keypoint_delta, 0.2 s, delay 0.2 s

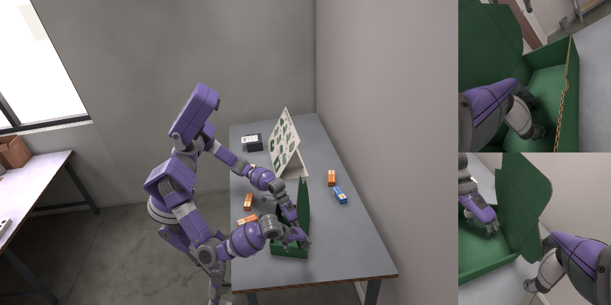R 86 1061 765, -3 100 -2, 94 4 34, 49, tips 15 15 124, 20 80 125, 4 79 126, -13 80 121. L 103 1208 994, 7 100 3, -46 1 89, 46, tips 15 -16 125, 21 -77 125, 4 -79 125, -13 -79 121. Base. Camera 1226, -10 58 81, 98 17 0

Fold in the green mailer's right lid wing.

R473503536518505519516495491t500501500i501500501m500500500r500500500 L498514503493500515506501490t503511500i500493500m500500500r500500500 B500500500
